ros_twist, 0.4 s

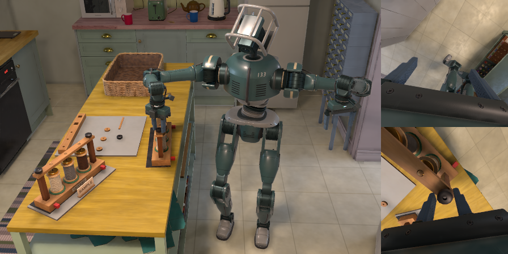R 491 -351 197, 0 -1 -100, 26 97 0, 38. L 289 441 219, 0 1 -100, 48 -87 -1, 110. Base. Camera 1982 285 1179, -81 -26 -52, -29 96 -3

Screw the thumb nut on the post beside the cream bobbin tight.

right_twist: {linear: {x: 0.000, y: 0.000, z: -0.001}, angular: {x: 0.00, y: 0.00, z: 0.94}}
right_gripper: {position: 0.020}
left_twist: {linear: {x: 0.000, y: 0.000, z: 0.000}, angular: {x: 0.00, y: 0.00, z: 0.00}}
left_gripper: {position: 0.110}
cmd_vel: {linear: {x: 0.000, y: 0.000}, angular: {z: 0.000}}
